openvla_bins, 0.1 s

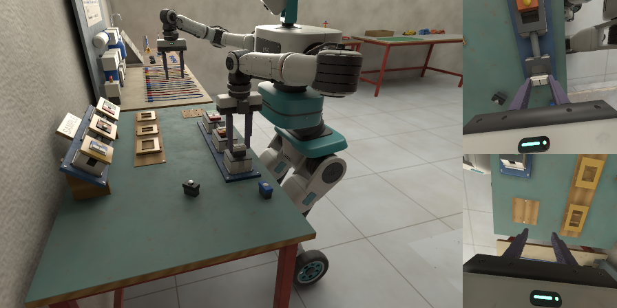R -273 -376 1338, 1 87 48, -96 14 -25, 62. L 24 -28 887, 1 87 49, 96 -14 24, 45. Base. Camera 508, -1 -87 -49

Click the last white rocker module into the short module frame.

128 128 128 128 128 128 123 128 132 130 128 128 128 69 128 128 128
